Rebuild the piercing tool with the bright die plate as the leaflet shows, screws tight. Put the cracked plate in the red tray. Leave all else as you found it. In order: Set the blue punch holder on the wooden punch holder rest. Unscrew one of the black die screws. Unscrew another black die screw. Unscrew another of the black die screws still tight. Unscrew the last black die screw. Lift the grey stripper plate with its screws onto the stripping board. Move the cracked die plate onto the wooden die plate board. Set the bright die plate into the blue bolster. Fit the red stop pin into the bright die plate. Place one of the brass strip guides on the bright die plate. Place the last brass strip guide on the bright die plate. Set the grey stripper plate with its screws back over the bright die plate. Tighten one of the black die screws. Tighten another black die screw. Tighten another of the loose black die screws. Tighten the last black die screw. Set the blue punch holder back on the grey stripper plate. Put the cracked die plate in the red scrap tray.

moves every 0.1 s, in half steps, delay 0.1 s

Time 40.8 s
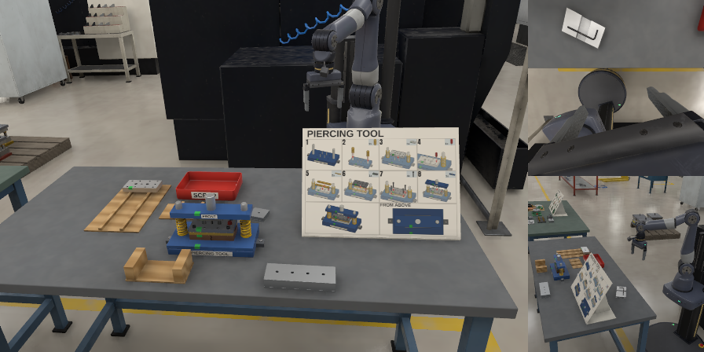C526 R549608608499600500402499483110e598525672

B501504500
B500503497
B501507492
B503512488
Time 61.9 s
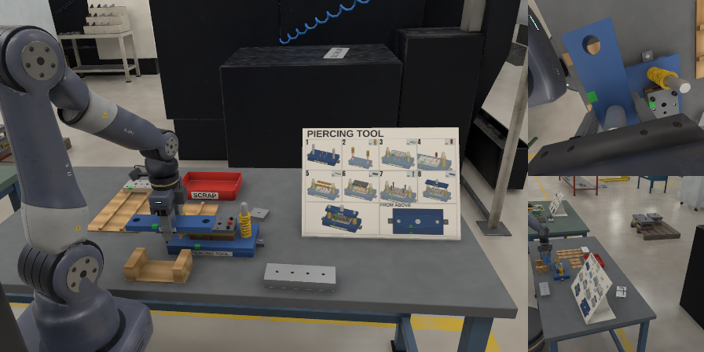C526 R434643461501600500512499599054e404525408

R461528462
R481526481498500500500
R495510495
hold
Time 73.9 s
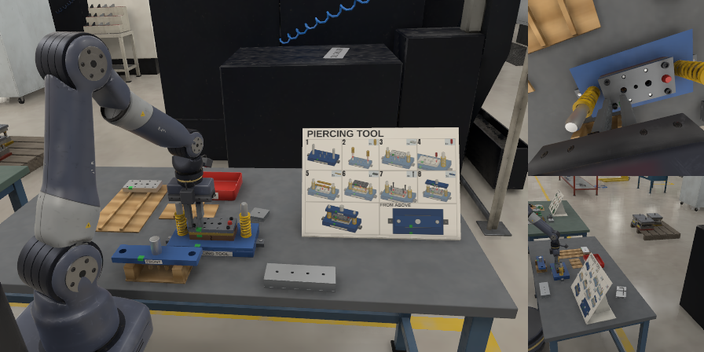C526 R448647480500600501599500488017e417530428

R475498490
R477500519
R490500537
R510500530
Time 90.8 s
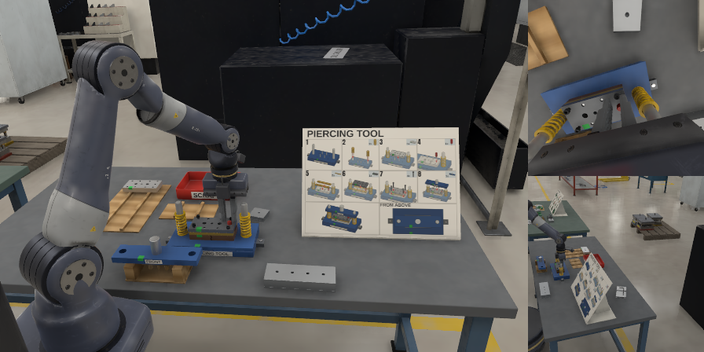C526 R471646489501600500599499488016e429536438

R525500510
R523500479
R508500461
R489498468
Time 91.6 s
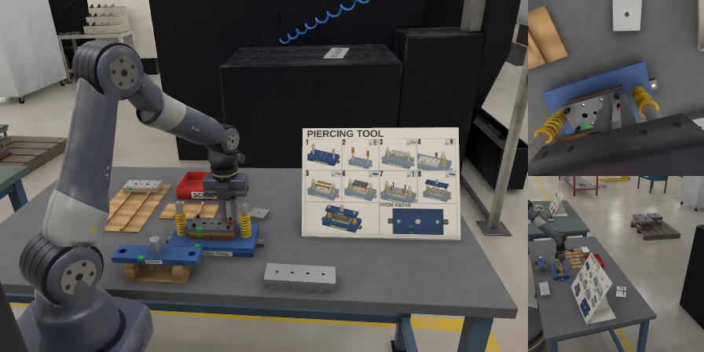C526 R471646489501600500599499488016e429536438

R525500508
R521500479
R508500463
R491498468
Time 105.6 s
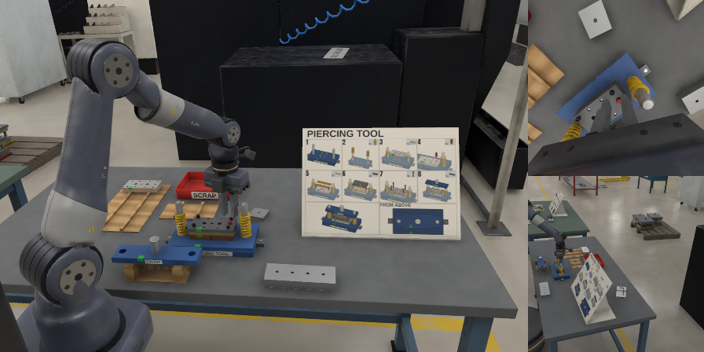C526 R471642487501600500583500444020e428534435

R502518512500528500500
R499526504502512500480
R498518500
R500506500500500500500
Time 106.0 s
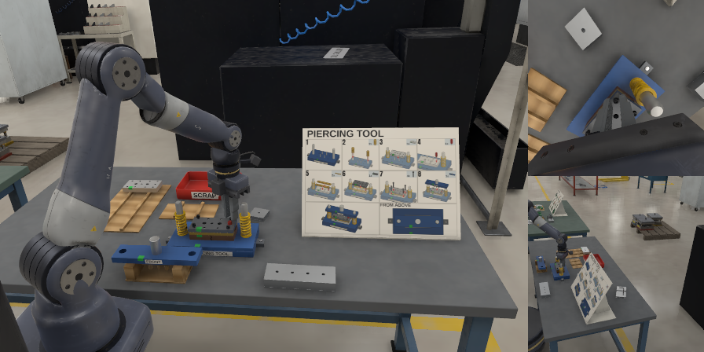C526 R472647489500600500574500433010e429536438

R500500500
R500500500500494500500
R500500500500466500500
R500500500500434500500
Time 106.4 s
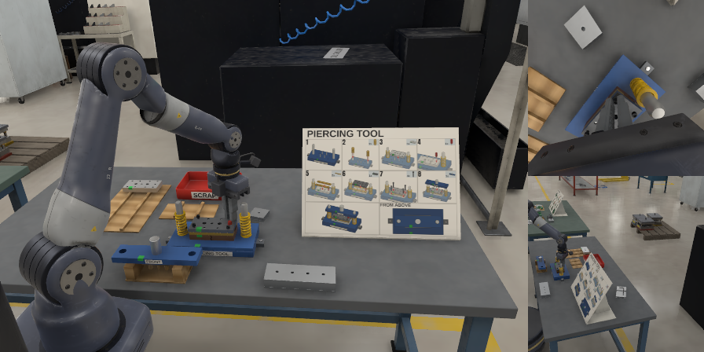C526 R472647489500600500581500441009e429536438

R500500500502420500500
R500500500502426500510
R500500500500454500506
R500500500500482500500
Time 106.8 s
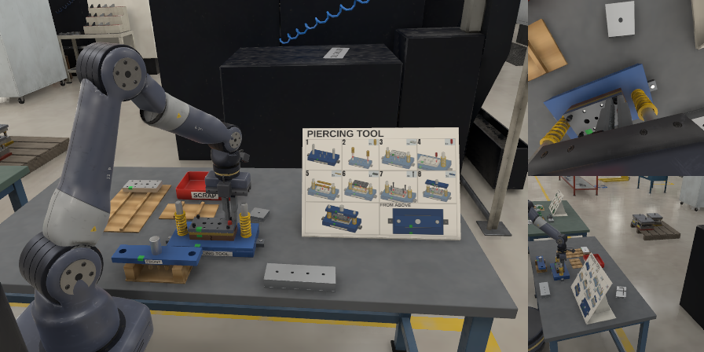C526 R472647489500600500599500487015e429536438

hold
hold
hold
R512498488
R519498481
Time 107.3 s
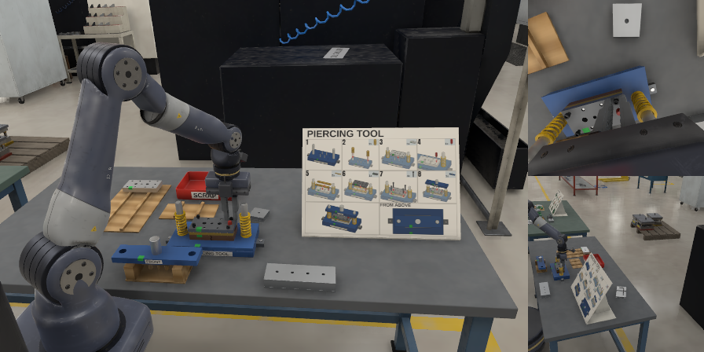C526 R472647488500600500599500488016e430536437

R496500487
R472500498
R471500518
R487500530
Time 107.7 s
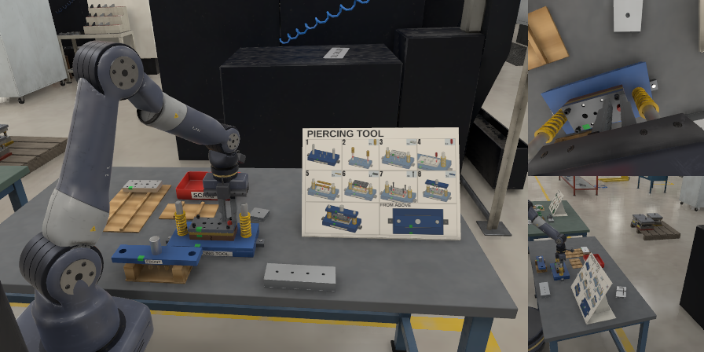C526 R470647488501600500599499488018e428536437

R510500526
R531500509
R529500482
R511498465
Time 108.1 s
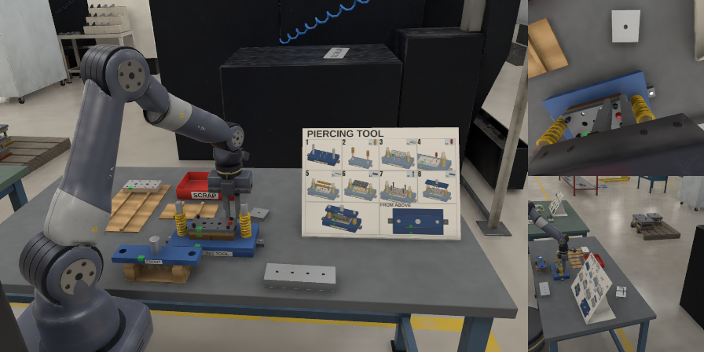C526 R473647490499600500599501488018e431537439

R490500472
R471500492
R475498519
R491498533
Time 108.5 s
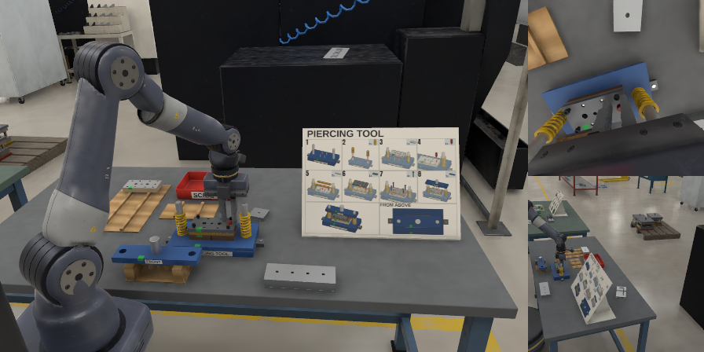C526 R470647487500600501599500488018e429535436

R510500528
R525500506
R524500477
R508498461
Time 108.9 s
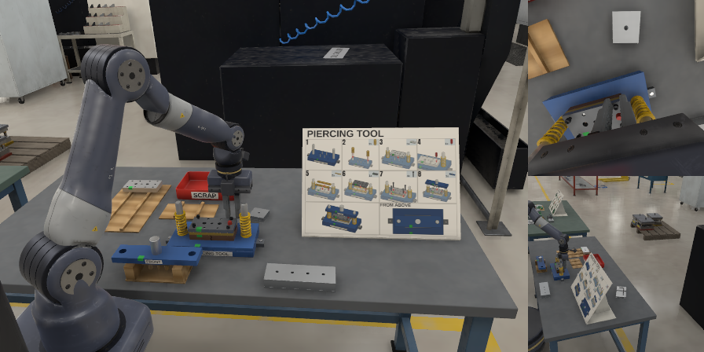C526 R473647490499600500599501488018e431537439

R491498468
R475498490
R477500519
R492500537
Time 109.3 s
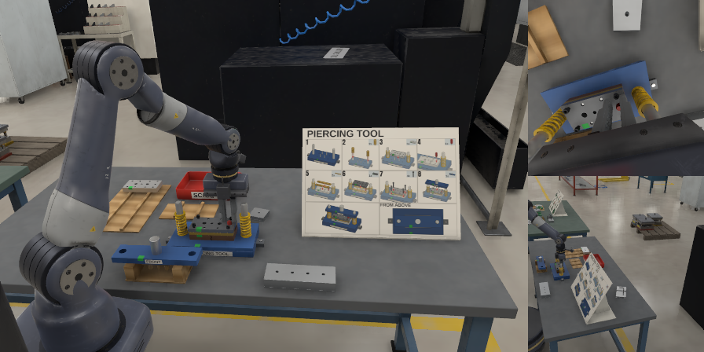C526 R471647488501600500599499488017e429536437

R510500530
R525500508
R521500479
R508498461
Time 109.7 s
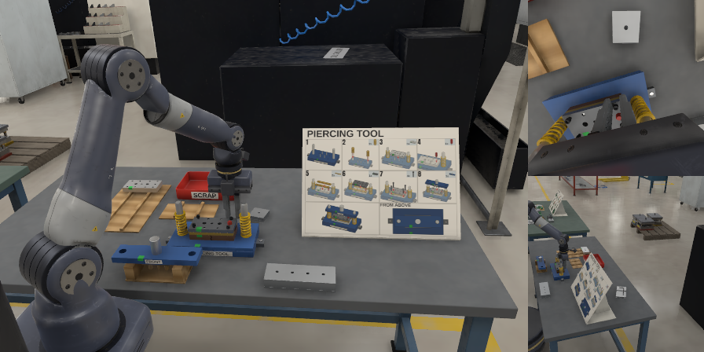C526 R473647490499600500599501488017e431537439

R491498468
R475498490
R477500519
R490500537
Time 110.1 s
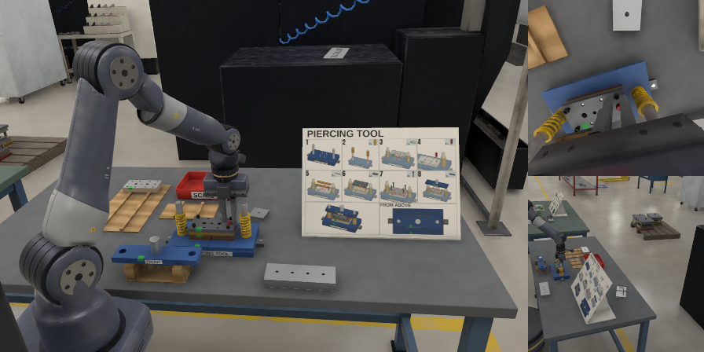C526 R471647488501600500599499488017e429536437

R510500530
R525500506
R522498477
R508498461
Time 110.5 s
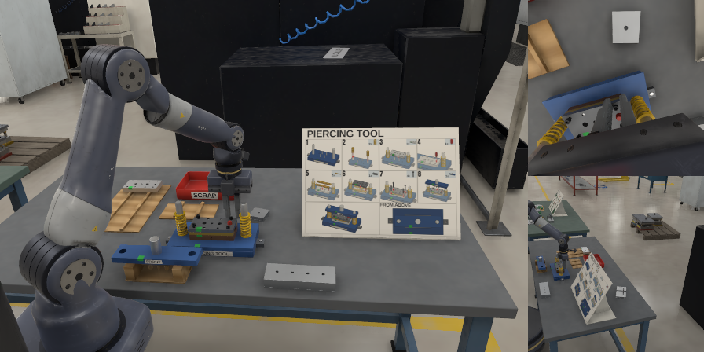C526 R473647490500600500599501488017e430537439

R491498468
R475498490
R477500519
R492500537
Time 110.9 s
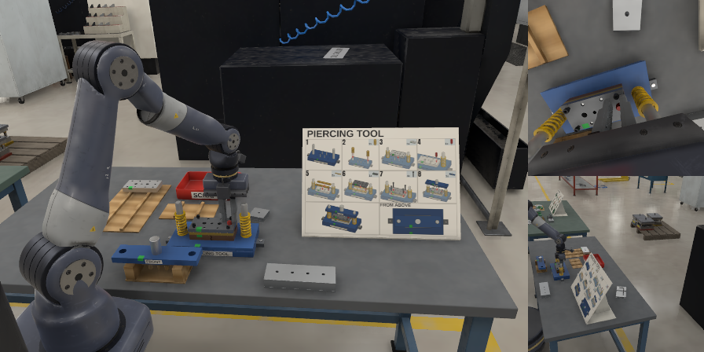C526 R471647488501600500599499488017e428536437

R509500532
R525500508
R522500477
R508500461
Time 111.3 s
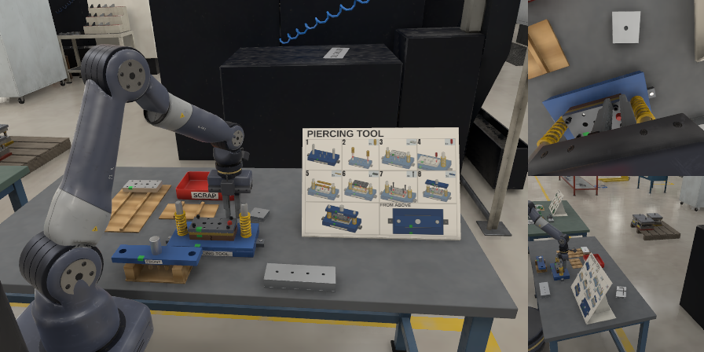C526 R473647490499600500599501488017e431537439

R491498468
R475498490
R477498519
R492500537
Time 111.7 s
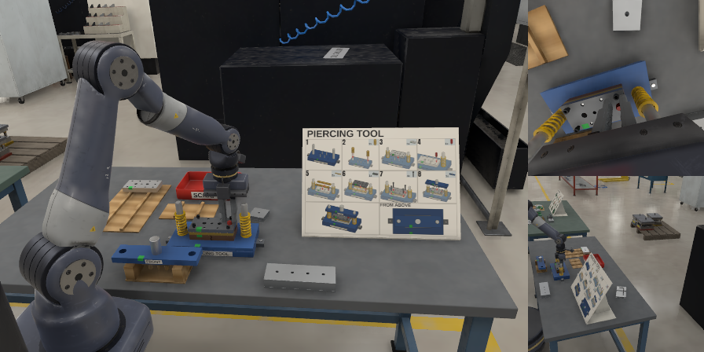C526 R471647488501600500599499488017e429536437

R510500530
R525500508
R521500479
R508498461
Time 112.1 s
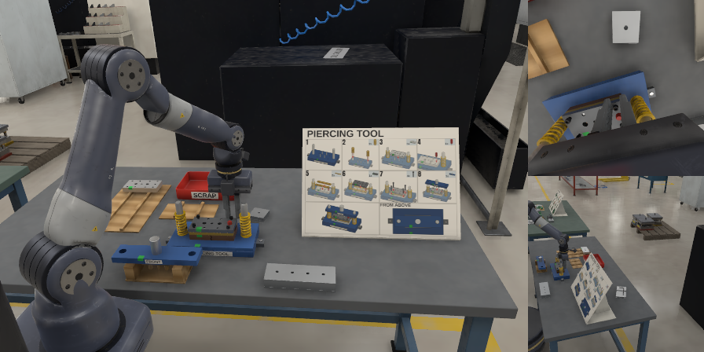C526 R473647490500600500599501488017e431537439

R491498468
R475498490
R477500519
R492500537
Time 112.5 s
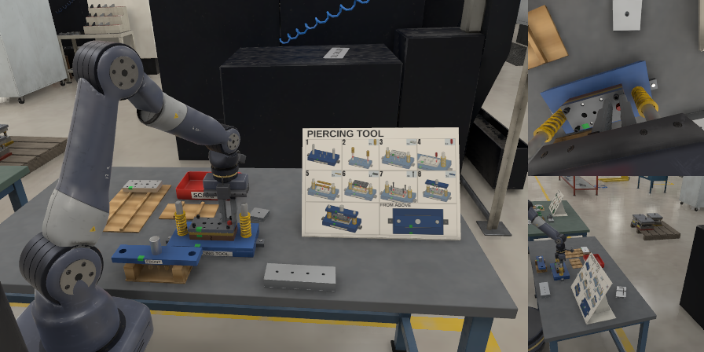C526 R471647488501600500599499488017e429536437

R510500530
R525500508
R521500479
R508498461
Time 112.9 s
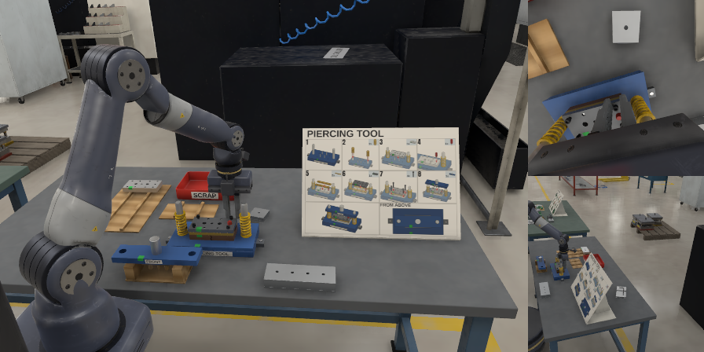C526 R473647490500600500599501488017e431537439

R491498466
R475498490
R477500521
R490500539500500498504
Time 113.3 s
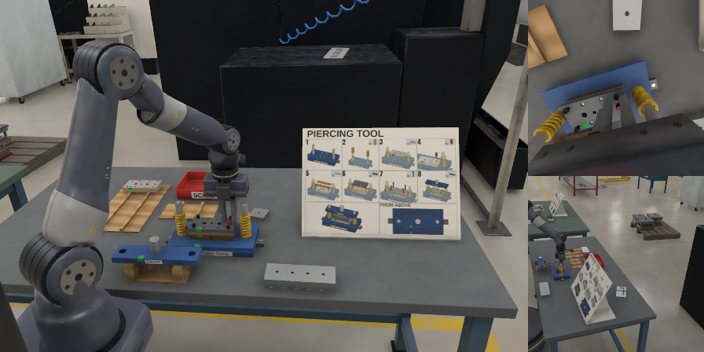C526 R471647488501600500599499488017e429536437

R502500531
R510500512
R512498500
hold
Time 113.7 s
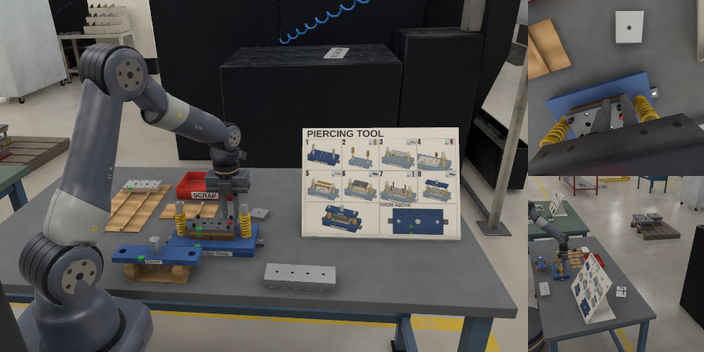C526 R472647492501600500599499488020e430537439

hold
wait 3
R498476498500502500500
R499454494500506500500
R498460484500520500500
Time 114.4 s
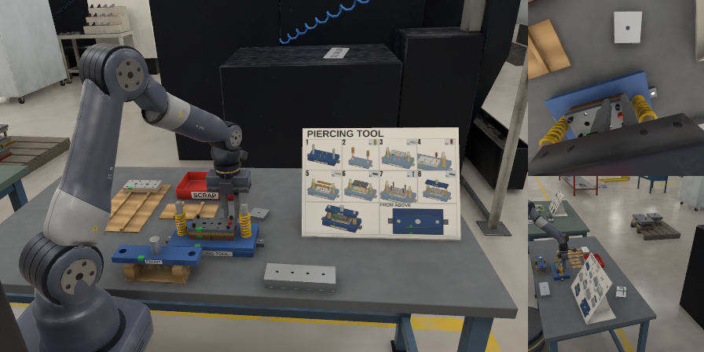C526 R472643492501600501599499487020e428535437

R496484469500536502500
R496500459500550502500
R495510455500556500500
R494514457500556500500
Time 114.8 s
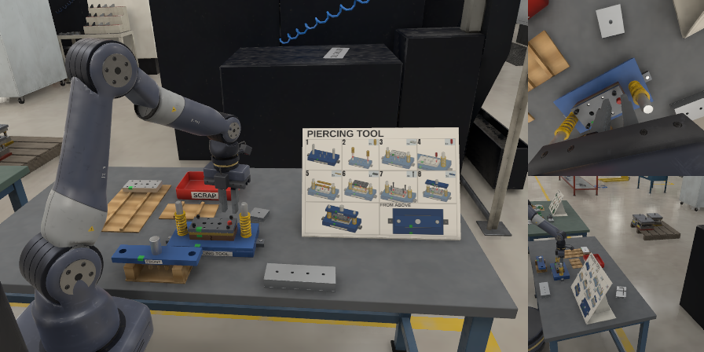C526 R471640485500600501591500458020e426533432

R495516463500548500500
R497522477500530500500
R498528490500514500480
R499520496
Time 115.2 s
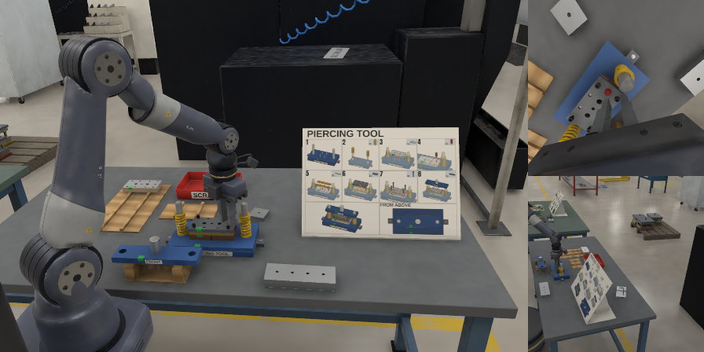C526 R470645478500600501575500434019e427533431

hold
hold
R500500500498494500500
R500500500498466500500
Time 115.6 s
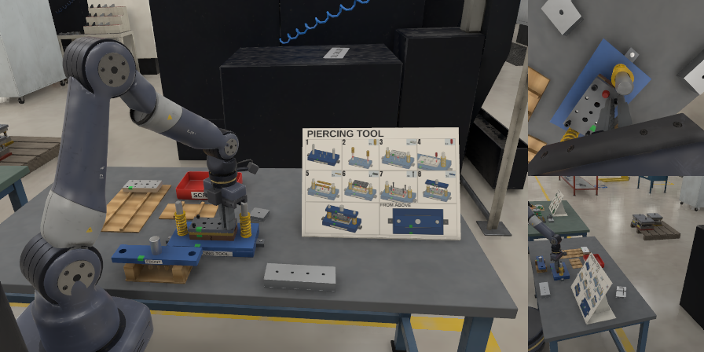C526 R470647478500600501575500433009e427533431

R500500500500434500500
R500500500502420500500
R500500500500424500510
R500500500500452500505
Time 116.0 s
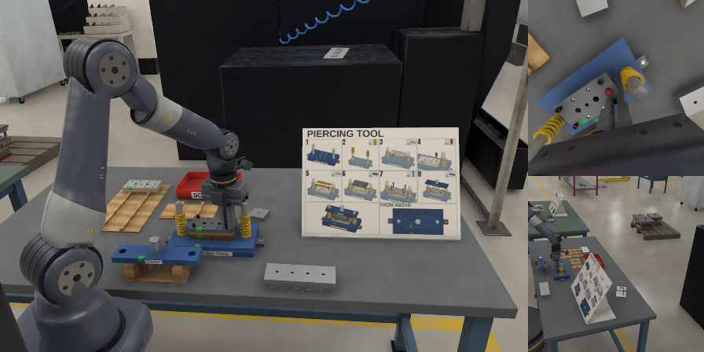C526 R470647478500600500597500474009e427533431

hold
R500500498
hold
hold
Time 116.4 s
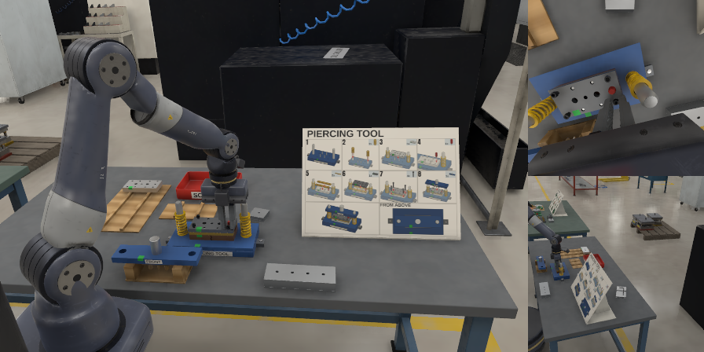C526 R470647478500600500599500488014e427533431

R512500490
R519500481
R496498485
R474498498
R473498516
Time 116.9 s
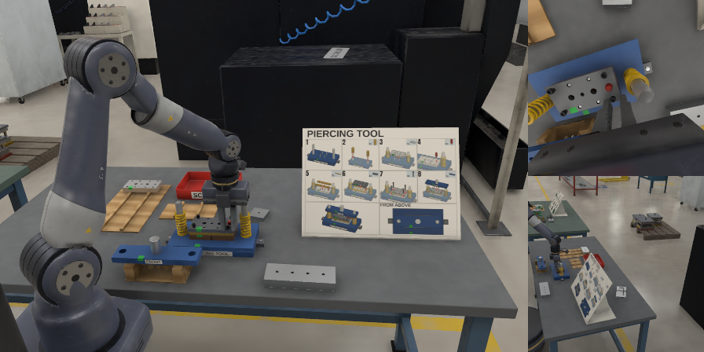C526 R470647476500600501599500488014e426532430

R487500530
R510500526
R529500506
R527500482
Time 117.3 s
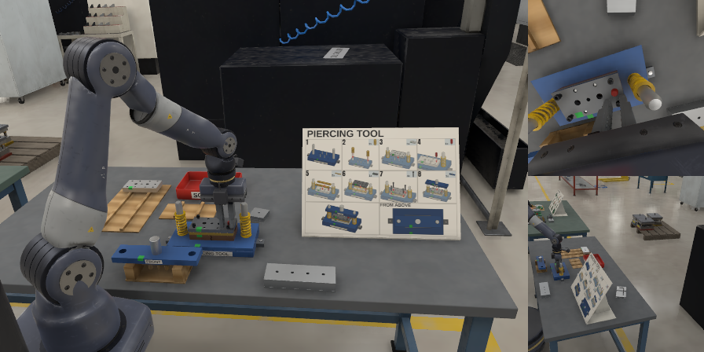C526 R471647480501600500599499488014e428534433

R513500466
R490498474
R473498494
R475500519
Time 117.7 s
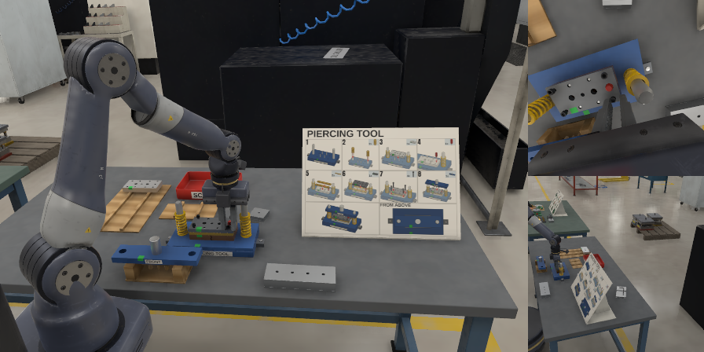C526 R470647476500600501599500488014e426532430

R491500533
R510500526
R523500505
R521500479
